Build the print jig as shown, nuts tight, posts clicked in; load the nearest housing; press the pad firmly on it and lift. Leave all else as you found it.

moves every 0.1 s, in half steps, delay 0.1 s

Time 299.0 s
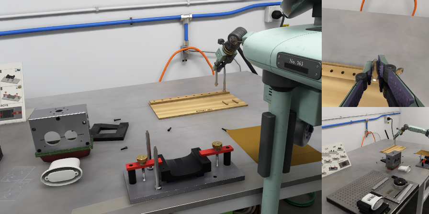C521 R569590622474571566593500537011e643570517

hold
Re497480494
Re495460486
R500498500e494450481
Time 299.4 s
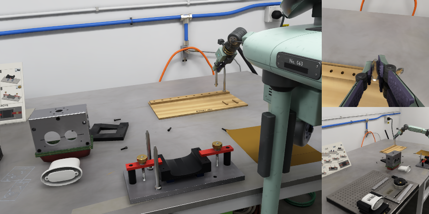C521 R568591622474571566593500536011e643569517

Re492456483
hold
hold
hold
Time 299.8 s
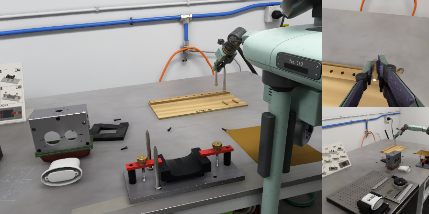C521 R568590622474571566593500536011e642560513

R494484481500472500500e521540505
R488468465500444500500e532568509
R490460458500430500500
R485460457500428500500
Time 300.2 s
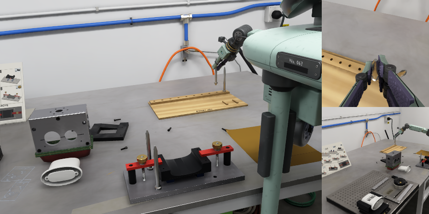C521 R567586618459571558581500558011e645567514

R484462455500430500500
R484462455499430501500
R487460455499428501500
R486460454500426500500
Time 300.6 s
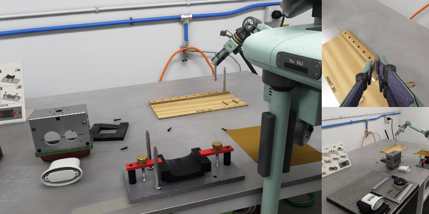C521 R564578609436571530543500590011e644575518

R486464454500428500500
R484466450500430500500e429474531
R482468438500430500500
R480472424500430500500
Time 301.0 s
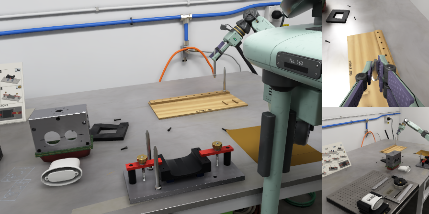C521 R562571599429570496494500600011e631573526

R475482399500432500500
R470490376500434500500e496504504
R468496365499434499500e510496494
R468498365499436499500e509492492
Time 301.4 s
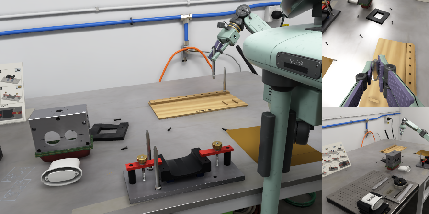C521 R556568577439571465450499586011e625572528

R467498364499434499500e502490496
R469500369499436499500e499474490
R469498367497436500500e496460487
R471498368497440500500e492462488
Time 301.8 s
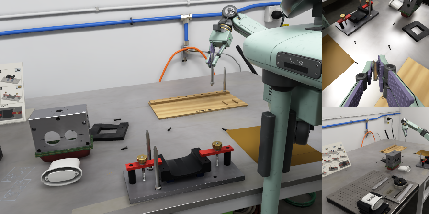C521 R549568550461571442416500555011e626568527

R469498367500446500500e488476495
R468500371500452500500e480498507
R469500369497454500500e472506514
R468498371497456500500e464498514
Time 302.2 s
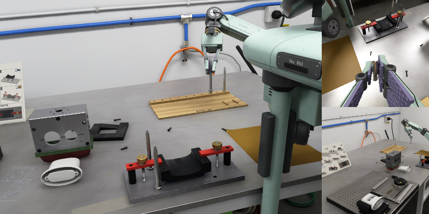C521 R543568522485571431402499520011e624564526

R468500368499456499500e455492513
R469498369500458500500e444486512
R469500369500458500500e436484512
R468500371497458500500e423480510
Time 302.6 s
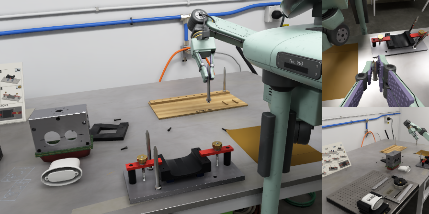C521 R536568495508571430401500489011e615562528

R468500371497458500500e402490513
R469504375500458500500e381510517
R472518388500464500500e384526517
R476534407497476500500
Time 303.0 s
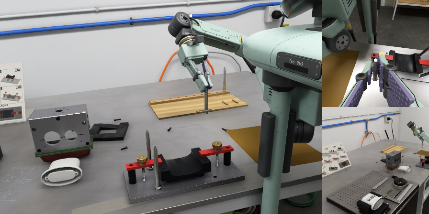C521 R530568469529571436409500459011e596560531

R484548434497488500500
R487556453
R489558464e488516505
R492556470e493512504
